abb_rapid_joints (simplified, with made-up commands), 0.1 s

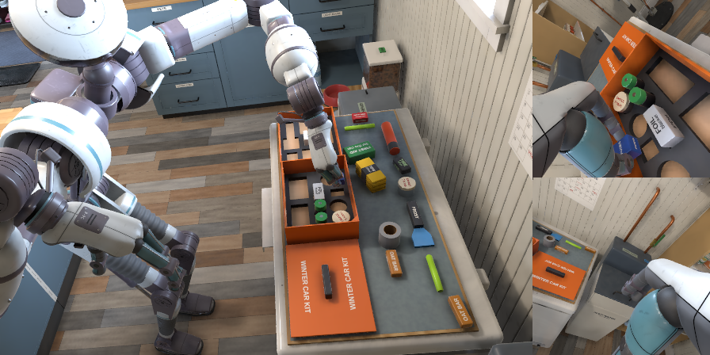R joints 16 76 63 129 91 -106 27, 426 -503 417, 0 -1 -100, 100 0 0, 119, tips 21 -14 152, 30 130 154, 6 130 155. L joints 124 45 -107 114 71 -44 -7, 708 61 104, 34 18 -92, -23 97 10, 11, tips 21 -36 153, 23 -79 155, 9 -56 79. Torso joints 439. Base. Camera 801 -865 1018, -22 69 -69, 97 19 -13
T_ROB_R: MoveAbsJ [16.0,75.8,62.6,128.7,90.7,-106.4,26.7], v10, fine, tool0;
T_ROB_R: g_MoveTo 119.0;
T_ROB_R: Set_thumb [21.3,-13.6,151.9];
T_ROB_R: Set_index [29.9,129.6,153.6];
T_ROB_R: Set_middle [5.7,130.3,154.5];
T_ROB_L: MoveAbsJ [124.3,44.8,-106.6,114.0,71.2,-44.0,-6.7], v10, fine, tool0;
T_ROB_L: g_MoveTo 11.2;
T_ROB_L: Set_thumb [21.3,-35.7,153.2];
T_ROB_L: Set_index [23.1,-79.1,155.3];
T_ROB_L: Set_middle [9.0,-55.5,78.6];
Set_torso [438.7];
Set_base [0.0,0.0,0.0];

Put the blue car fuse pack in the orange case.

T_ROB_R: MoveAbsJ [16.0,75.8,62.7,128.7,90.7,-106.5,26.7], v10, fine, tool0;
T_ROB_R: Set_thumb [21.2,-13.5,151.9];
T_ROB_R: Set_index [30.0,129.5,153.6];
T_ROB_L: MoveAbsJ [122.3,44.5,-106.9,113.6,68.7,-43.4,-5.9], v150, fine, tool0;
T_ROB_L: g_MoveTo 0.0;
T_ROB_L: Set_thumb [22.3,-45.3,151.2];
T_ROB_L: Set_index [24.3,-69.6,153.0];
T_ROB_L: Set_middle [9.1,-54.8,79.1];
Set_base [0.0,-0.1,0.0];
